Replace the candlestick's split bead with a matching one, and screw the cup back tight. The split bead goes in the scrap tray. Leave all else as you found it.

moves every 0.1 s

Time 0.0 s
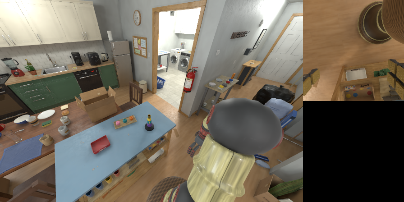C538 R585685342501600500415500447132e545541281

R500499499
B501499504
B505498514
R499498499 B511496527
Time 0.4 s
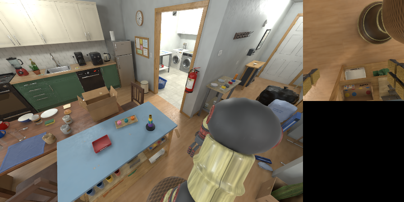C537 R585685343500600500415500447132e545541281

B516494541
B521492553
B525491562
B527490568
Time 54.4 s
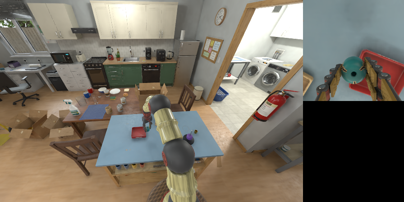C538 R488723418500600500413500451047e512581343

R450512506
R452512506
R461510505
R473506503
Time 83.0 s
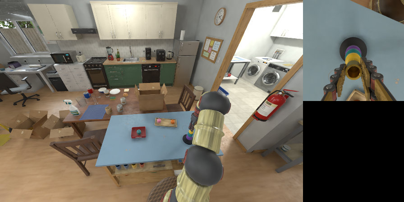C538 R601701402500600500413500451030e565566327

R499500499
hold
hold
R499500499500521500500
R499500499500543500500
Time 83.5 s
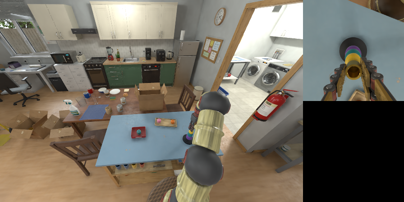C538 R601701402500600500408500462030e564566327

R499500499500552500500
R499500499500552500500
R499500499500552500500
R499500499499552500500
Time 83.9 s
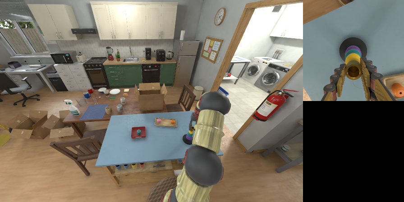C538 R601701402500600501407500537030e564566327

R499500499499553500500
R499500500499553500500
R499500499500552500500
R499500499500552499500
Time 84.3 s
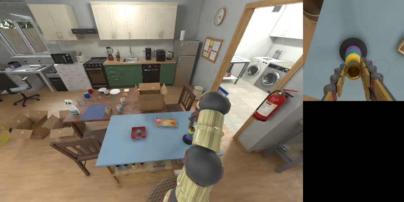C538 R601701402500600500460500592030e564566327

R499500500499552500500
R499500500499552500500
R499500500499553500500
R499500499499553500500
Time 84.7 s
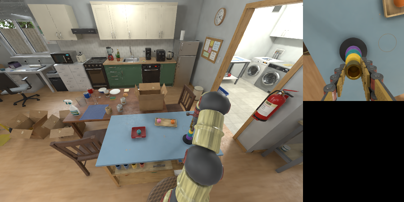C538 R601701402500600500526500596030e564566327

R499500499499552500500
R499500499499552500500
R499500500499552500500
R499500500500552501500
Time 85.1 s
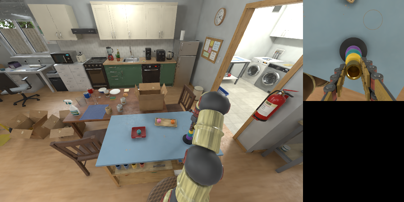C538 R601701402501600500591499542030e564566328

R499500500500553501500
R500500499500549500510
R501500498500531501500
R501500499
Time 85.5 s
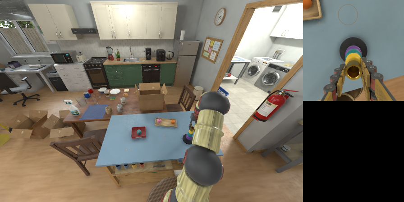C538 R601701402501600500598499478030e565566327

hold
hold
R499497497500500500500
hold
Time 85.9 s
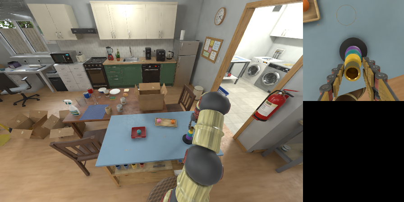C538 R601701402500600500597500477040e564567327

hold
hold
hold
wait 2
R500499499
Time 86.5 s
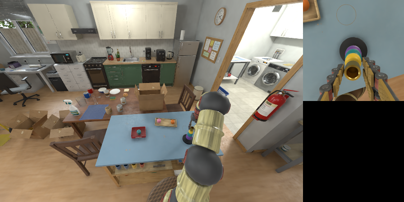C538 R601701402500600500597500477040e564567327

hold
hold
hold
R500498498500477500500
R500498498500454500500
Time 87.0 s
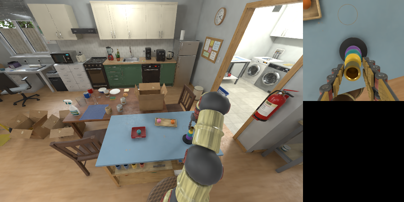C538 R601701402500600500600500490040e565567327

R499498499501446500500
R499498499501445500500
R499498498500444500500
R500498498500445500500
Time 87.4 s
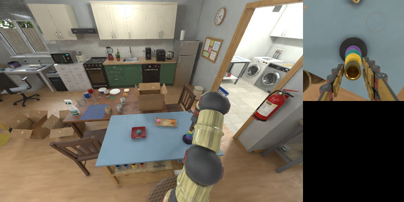C538 R601701402500600500575500567040e564567327

R500498499500445500500
R500498498501445500500
R499498498501445501500
R499498498500445500500
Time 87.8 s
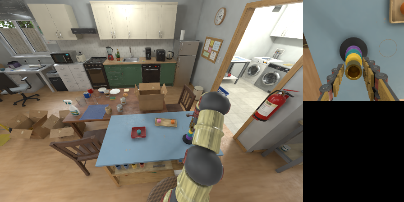C538 R601701402500600500501500600040e564567327

R500498499500444500500
R500498499500444500500
R500498499501445500500
R499498498501445500500
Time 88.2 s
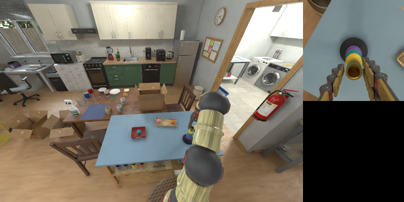C538 R601701402500600500426500568040e564567327

R499498498500445500500
R500498499500445500500
R500498499500445500500
R500498498500444500500
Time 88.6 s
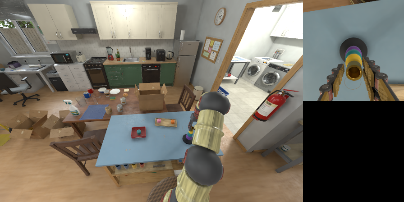C538 R601701402500600500400500491040e564567327

R499498498501444500500
R499498499501445500500
R499498499500445500500
R500498499500445500500
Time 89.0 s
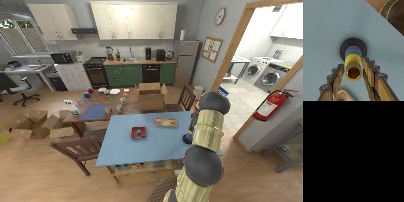C538 R601701402500600500440500420040e564567327

R500498498500445500500
R500498498501445500500
R499498498501445501500
R499498498500445501460
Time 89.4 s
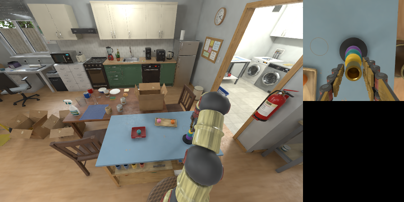C538 R601701402500600500518500402040e565567327

R500498499500444500500
R499498499501448500500
R499498498501468500500
R500498498500493500500
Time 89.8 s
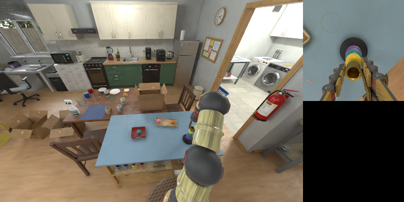C538 R600701402500600500575500434034e564567327

R500498498500521500500
R500498498500544500500
R500498498500554500500
R500498498500556500500
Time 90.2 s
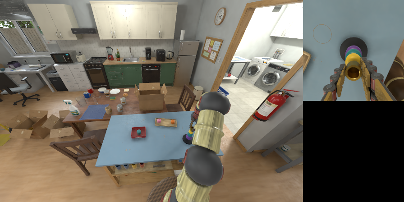C538 R601701402500600500534500406030e564567327

R500498498499556500500
R500498498499555500500
R500498498499555500500
R500498498499555500500
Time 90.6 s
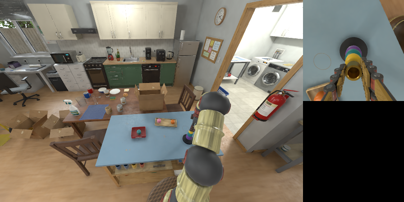C538 R601701402500600501453501412030e565566326

R500498498499555500500
R500498499499556500500
R500498499499556501500
R500498499499555501500
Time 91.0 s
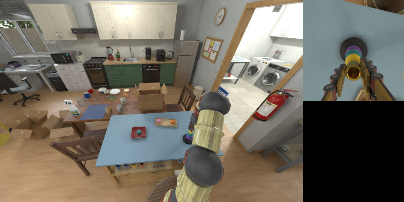C538 R601701402500600501403501476030e564566326

R500498499499555501500
R500498499499556501500
R500498499500556501500
R500498499500555500500
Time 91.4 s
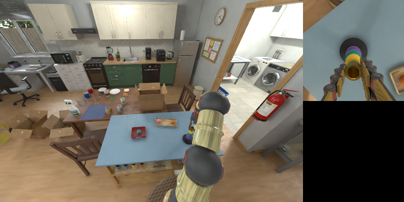C538 R601701402500600500412500547030e564567327

R500498499500555500500
R500498499500556500500
R500498499500556500500
R500498498500555500500
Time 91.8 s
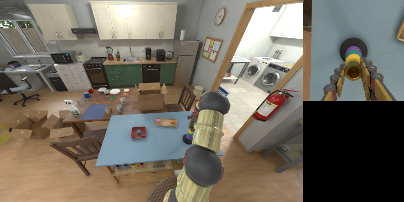C538 R601701402500600500486500599030e564567327

R500498498500555500500
R500498498500556500500
R500498498499556500500
R500498498499555500500
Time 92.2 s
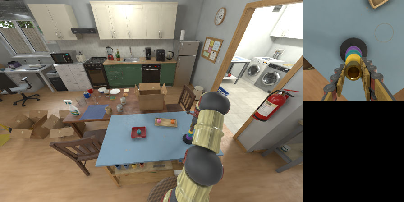C538 R601701402500600500556500583030e564567327

R500498498499555500500
R500498498499555500500
R500498498499555500500
R500498498499552500510
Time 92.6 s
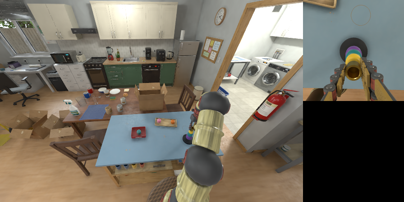C538 R601701402500600500600500505030e564567327

R500498498499533500500
hold
hold
hold
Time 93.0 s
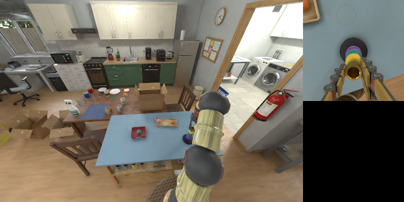C538 R601701402500600500597500476030e564567327

hold
hold
R499499499500500500500
hold
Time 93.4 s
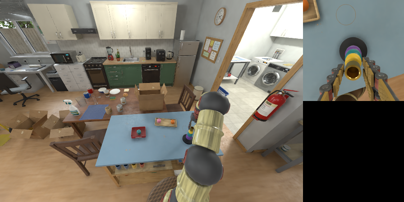C538 R601701402500600500597500476040e564567327

hold
hold
R500498498500477500500
R500498498500454500500
R499498499501445501500
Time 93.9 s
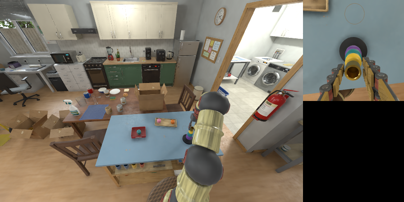C538 R601701402500600499600500509040e564567327

R499498499501444501500
R500498498500445500500
R500498498500445500500
R500498499501444500500
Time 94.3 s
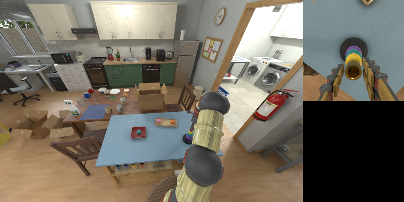C538 R601701402500600499560500580040e564567327

R500498498501444500500
R499498498500445500500
R499498499500445500500
R500498499500445500500
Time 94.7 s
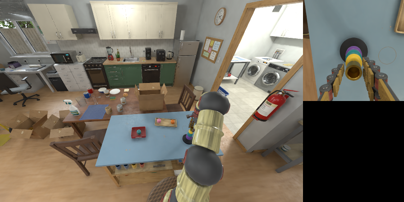C538 R600701402500600500480500598040e564567327

R500498498500445500500
R500498498501445501500
R500498499501444501500
R500498499500444500500
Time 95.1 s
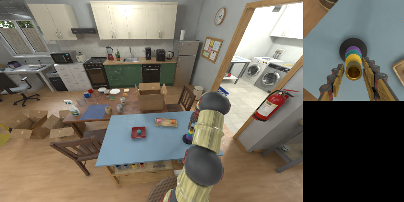C538 R601701402500600500414499551040e565567327

R499499499500445500500
R499499498501445500500
R500498498501445500500
R500497498501445500500
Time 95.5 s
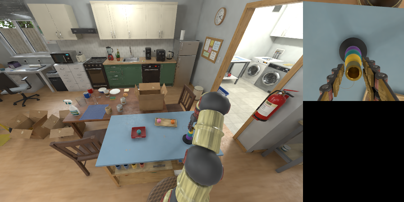C538 R601701402500600500404500471040e564567327

R500498499500444500500
R500499499500444500500
R499499499501445500500
R499498498501445500500
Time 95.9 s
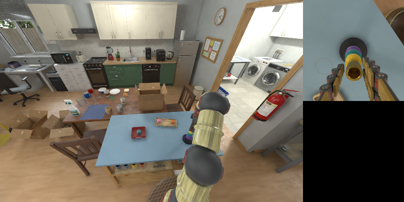C538 R601702402500600500458500409040e565567327

R500497498501445500500
R500498498500445500500
R500498498500444500460
R499498499501444500500
